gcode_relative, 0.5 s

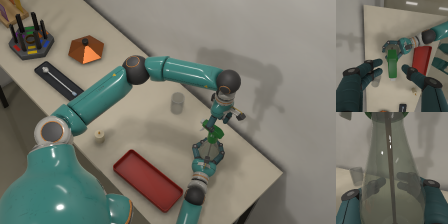R 577 215 98, 60 80 0, 80 -60 -1, 22, tips 0 -21 140, 12 17 140, -12 18 140. L 555 178 299, 0 0 -100, -88 -47 0, 41, tips 0 30 146, 12 -28 147, -12 -28 147. Base. Camera 63 -516 1607, 22 50 -84, 94 -33 5

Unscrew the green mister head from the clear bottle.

T1 G91 G1 X0.0 Y0.1 Z-1.9 A0.0 B0.0 C0.0 S6.2
T1 M100 (index) 0.0 -0.8 -2.5
T1 M100 (middle) 0.0 -0.7 -2.4
T2 G91 G1 X-3.0 Y2.3 Z-20.2 A0.1 B0.0 C3.2 S29.2
T2 M100 (thumb) 0.0 -7.1 -0.3
T2 M100 (index) 0.0 5.4 -0.1
T2 M100 (middle) 0.0 5.4 -0.1
